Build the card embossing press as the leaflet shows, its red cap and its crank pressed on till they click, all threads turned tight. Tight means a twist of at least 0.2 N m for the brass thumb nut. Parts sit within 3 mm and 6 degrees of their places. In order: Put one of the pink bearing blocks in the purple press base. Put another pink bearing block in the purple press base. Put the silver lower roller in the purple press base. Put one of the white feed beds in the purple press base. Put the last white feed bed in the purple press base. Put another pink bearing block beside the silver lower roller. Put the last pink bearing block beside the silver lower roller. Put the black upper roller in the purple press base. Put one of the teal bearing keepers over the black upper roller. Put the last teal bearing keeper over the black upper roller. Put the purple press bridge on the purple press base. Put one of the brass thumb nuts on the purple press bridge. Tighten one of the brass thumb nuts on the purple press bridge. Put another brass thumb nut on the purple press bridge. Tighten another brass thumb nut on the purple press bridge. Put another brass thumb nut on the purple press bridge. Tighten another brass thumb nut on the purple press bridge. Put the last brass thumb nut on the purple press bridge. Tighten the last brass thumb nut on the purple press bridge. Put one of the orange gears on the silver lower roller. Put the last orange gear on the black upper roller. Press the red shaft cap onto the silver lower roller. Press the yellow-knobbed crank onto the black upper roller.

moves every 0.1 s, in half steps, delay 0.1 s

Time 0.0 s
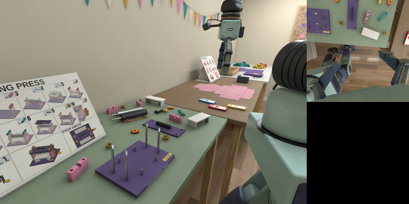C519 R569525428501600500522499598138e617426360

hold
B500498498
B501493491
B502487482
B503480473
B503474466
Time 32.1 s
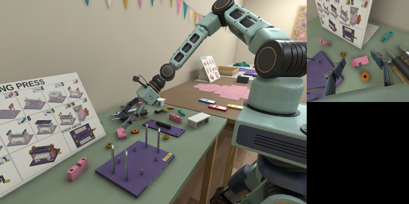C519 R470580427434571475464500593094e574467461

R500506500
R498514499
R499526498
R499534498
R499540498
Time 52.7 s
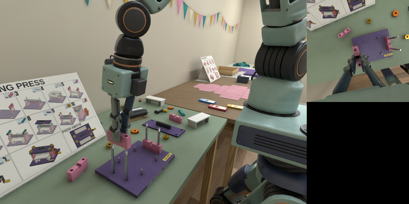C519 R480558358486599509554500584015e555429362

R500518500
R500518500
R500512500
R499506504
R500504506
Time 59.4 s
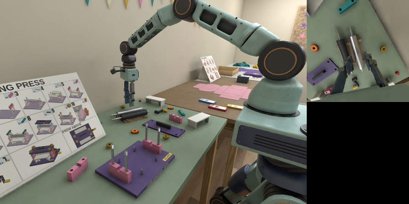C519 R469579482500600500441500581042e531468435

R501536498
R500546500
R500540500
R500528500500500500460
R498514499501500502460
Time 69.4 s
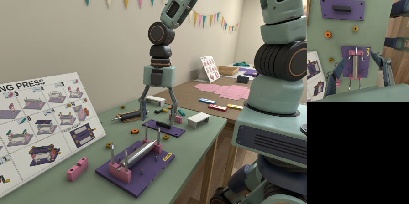C519 R508564400499600497597500478101e559425379

R565512587500460500500
R565512587500460500500
R566514585502462499500
R566514585502462499500
R568514586502462499500
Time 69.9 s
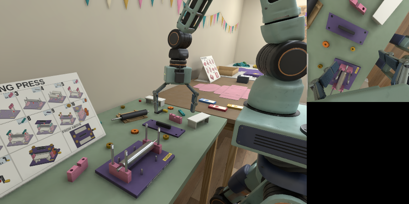C519 R526567423500600496599501514138e563424391

R572516587504462499500
R574518585504460499500
R577518584504462499500
R577520584504462499500
R571522576504466501500
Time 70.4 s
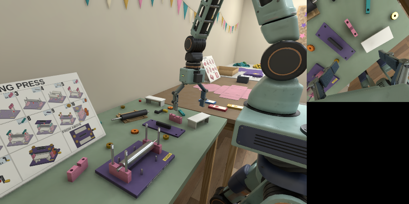C519 R546571445501600497588501548138e565426405

R566524566504468501500
R551522551504476501500
R530516530504486499500
R510510514502494499500
R501502504
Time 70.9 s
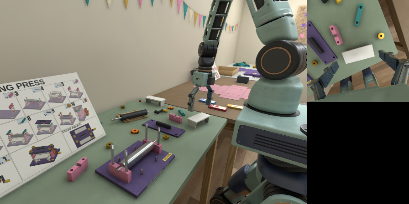C519 R561577460500600499573501568138e569429419

R500500500
hold
hold
R500506500
R498514499
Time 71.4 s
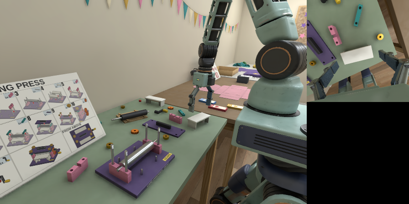C519 R561577461500600500573500568138e568429419

R494524498
R492532498500498500500
R495538496
R499540498
R500534500
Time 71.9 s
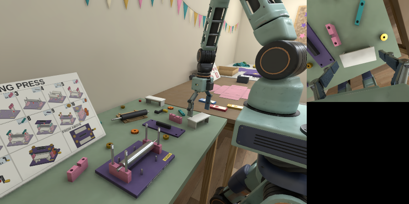C519 R560584460500600500572500569138e566433425

R500522500502500501460
R500510500502500501460
R500504500500500500460
hold
hold
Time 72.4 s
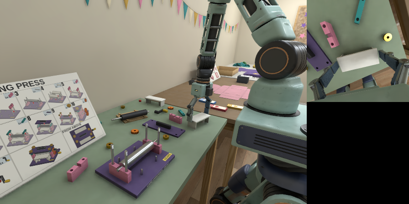C519 R560589460500600500572500569138e565436430

R500500500500500500460
R500500500500500500490
R500500500500500500490
R498500499500500500490
hold
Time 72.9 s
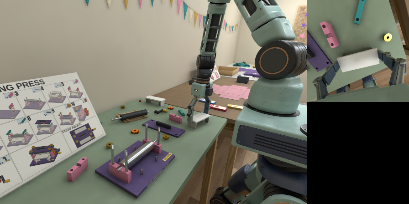C519 R560589460500600500572500569129e565437430

R500500500
hold
hold
R500490500
R499476498
R489458488
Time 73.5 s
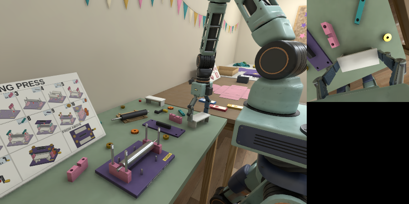C519 R560588460500600500572500569129e565436429

R478446477500498500500
R457442456500496500500
R437444439498494499500
R429450430498494499500
R428454428498494499500
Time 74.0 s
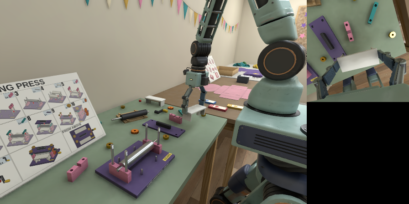C519 R549574450500600500570500571129e565427412

R424454427498494499500
R422456426498494499500
R424460427498496499500
R425462425496496499500
R425464425496496499500
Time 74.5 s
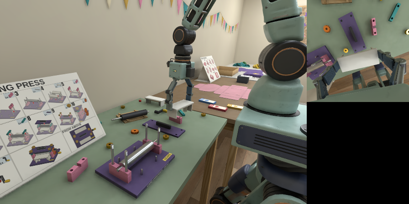C519 R528562430502600500567499575129e568422395

R423466424496496499500e493500469
R423468424498494501500
R421472422498494501500
R421474422498494499500
R421478422498494499500
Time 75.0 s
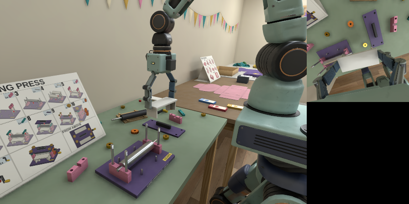C519 R507553410503600499563499577129e566423387

R420484419499494502500
R420492419499494504500
R423510424499492504500
R426532434501492504500
R446554456501492504500
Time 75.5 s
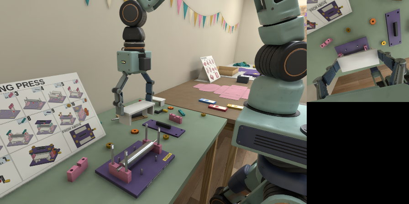C519 R486552389502600499558499581129e555427381

R467566477501492504500
R487554496
R498536501499498502500
R501516502
hold
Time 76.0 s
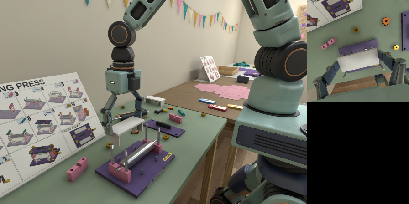C519 R479566385500600500554500584129e543434379

hold
R500500500
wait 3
R500514500
R500532500
R500550500
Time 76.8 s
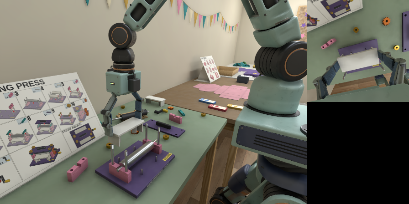C519 R479567385500600500554500584129e542435379

R500560500
R500554500
R500542500
R502536501
R500534500
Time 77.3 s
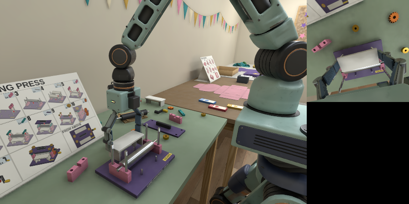C519 R479580384500600500554500584129e534441379

R500524500
R500514500
R500506500
R500504500
hold
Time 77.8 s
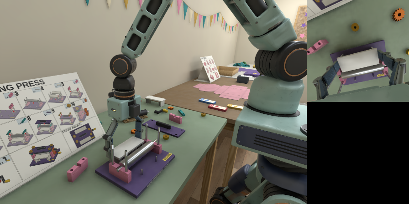C519 R479586384500600500554500584129e530444378

hold
R500504500500500500510
hold
hold
hold
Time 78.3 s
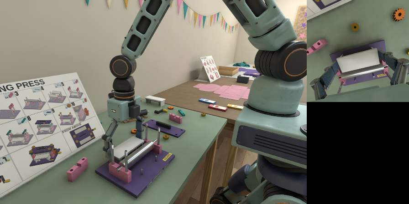C519 R479587384500600501554499584138e530444378

hold
hold
R500486500
R500468500
R502444501
R502424501
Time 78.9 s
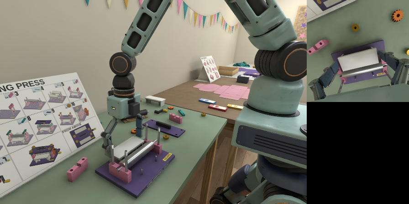C519 R479583384500600501554499584138e532442378

R502408501
R502410507500502500500
R506436542500512500500
R513468581502524501500
R515492607502532501500
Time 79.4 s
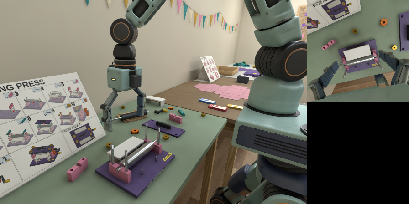C519 R480562388499600501557500582138e545432380

R518502612501534502500
R518506612503534503500
R517506614503534503500e492506525
R515506613504534501500e486510525
R516508612504534501500
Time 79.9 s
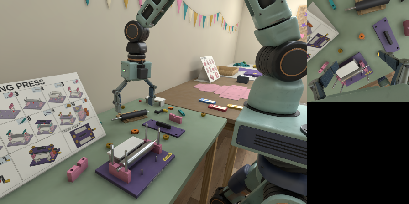C519 R485562418497600503580500560138e546432388

R518510612504534501500
R518510612506534502500
R516510612506534502500
R517510610506534502500
R519512615506534502500
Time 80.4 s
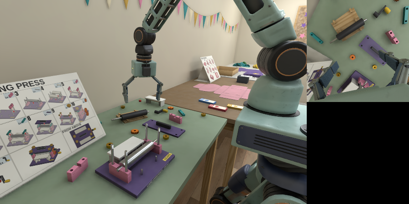C519 R490564448498600507595500532138e541436398

R517512614504534501500
R517512610504534501500
R517512610506534502500
R518514612506534500500
R519514615504534499500
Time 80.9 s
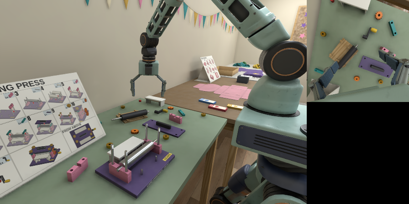C519 R495567478500599511600500501138e535445411

R519516610504532499500
R518516612506534500500
R517518610506532502500
R518518612504532499500
R518520604504532499500
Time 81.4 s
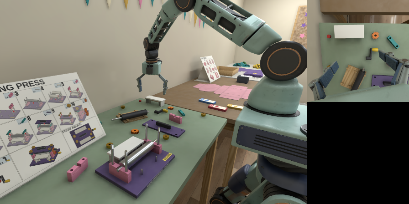C519 R500572508505599514595499469138e530461428

R514520590504528499500
R509516566504520501500
R506514544504514501500
R502508520
hold
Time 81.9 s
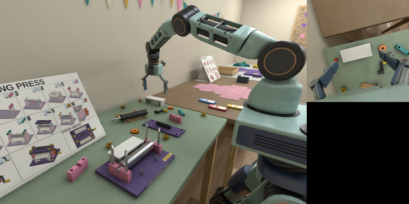C519 R504577530510599514585499448138e532480443

hold
hold
hold
R498506501
R498514501
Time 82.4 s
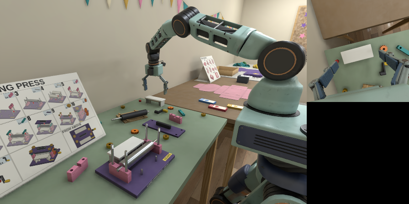C519 R504577530509598515585500448138e532480443

R498526501500498500500
R498534501
R498540501500498500500
R499540502
R500534500
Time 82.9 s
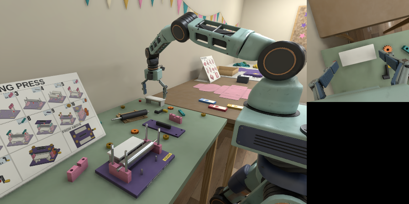C519 R504585530509598515586500449138e531484444

R500520500500500500460
R500510500500500500460
R500504500500500500460
R500502500500500500460
R500502500500500500490
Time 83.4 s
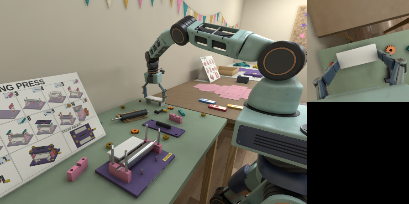C519 R504589530509598515586500449129e531487445

R500502500500500500490
R500502500500500500490
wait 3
R500486500
R501470496500498500500
R499452470500490500500
R497448436500482500500
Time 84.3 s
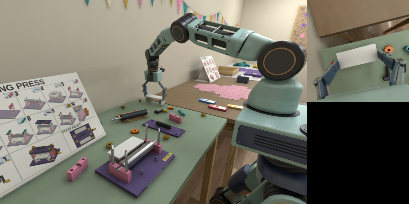C519 R504585529509598515587500450129e531485444

R495454408500476500500
R497464394498474499500e493408420
R497468388498472499500
R497470388499472498500
R498472389499472498500
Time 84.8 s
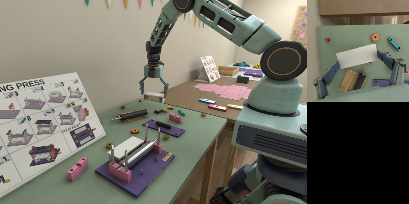C519 R502574503504598517596501472129e530460425

R500474389499470498500
R500474389499470498500
R499474387498472499500
R500476389498472499500
R500476389501470498500
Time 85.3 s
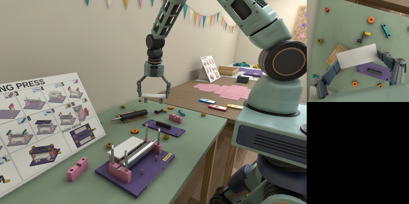C519 R502567473500598518600501499129e537442406

R498478389501470498500
R498478389500472500500
R498478389500472500500
R498478389500470500500
R498478389499470498500
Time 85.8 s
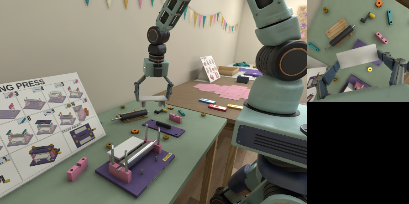C519 R501561443495598519596500527129e549430390

R498480391498472499500
R496482390500472500500
R496482390500470500500
R495482388498470499500
R495484388498472499500
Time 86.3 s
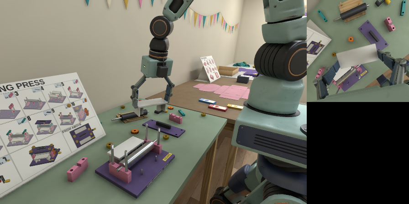C519 R500556413490598517585500553129e563423380

R497486388498472499500
R498490389498472499500
R502498385498472499500
R505510389498472499500
R512534407499474498500
